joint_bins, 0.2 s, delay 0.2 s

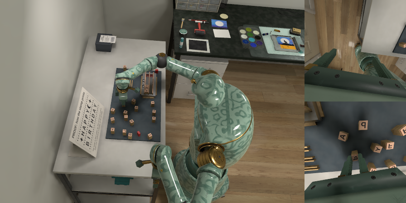R joints 99 31 -82 83 -134 116 1, 593 -169 877, 0 1 -100, -21 98 1, 19. L joints 132 77 -88 136 164 -133 111, 349 307 1011, 0 -1 -100, 0 -100 1, 110. Torso joints 207. Base. Camera 398 752 2165, 1 -59 -80, -99 -11 7

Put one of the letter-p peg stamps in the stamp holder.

128 141 138 144 120 143 154 0 128 127 128 128 128 128 129 255 128 128 128 128
